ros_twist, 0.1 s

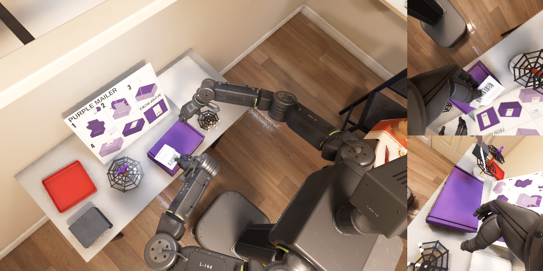R 604 -130 155, -7 -20 -98, 31 93 -21, 62, tips 12 2 104, 18 76 106, 3 76 105, -11 77 103, -23 77 91. L 512 77 219, 88 3 -47, 47 5 88, 0, tips 13 -35 104, 18 -44 105, 2 -41 105, -10 -38 102, -23 -40 91. Base. Camera 383 293 1194, 11 -35 -93, -76 -64 15

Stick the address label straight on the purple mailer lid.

right_twist: {linear: {x: 0.000, y: 0.000, z: 0.000}, angular: {x: 0.00, y: 0.00, z: 0.00}}
right_gripper: {position: 0.062}
right_thumb: {thumb_x: 0.000, thumb_y: 0.000, thumb_z: 0.000}
right_index: {index_x: 0.000, index_y: 0.000, index_z: 0.000}
right_middle: {middle_x: 0.000, middle_y: 0.000, middle_z: 0.000}
right_ring: {ring_x: 0.000, ring_y: 0.000, ring_z: 0.000}
right_little: {little_x: 0.000, little_y: 0.000, little_z: 0.000}
left_twist: {linear: {x: 0.049, y: -0.188, z: -0.096}, angular: {x: 0.15, y: 0.13, z: 0.03}}
left_gripper: {position: 0.000}
left_thumb: {thumb_x: 0.000, thumb_y: 0.000, thumb_z: 0.000}
left_index: {index_x: 0.000, index_y: 0.000, index_z: 0.000}
left_middle: {middle_x: 0.000, middle_y: 0.000, middle_z: 0.000}
left_ring: {ring_x: 0.000, ring_y: 0.000, ring_z: 0.000}
left_little: {little_x: 0.000, little_y: 0.000, little_z: 0.000}
cmd_vel: {linear: {x: 0.000, y: 0.000}, angular: {z: 0.00}}
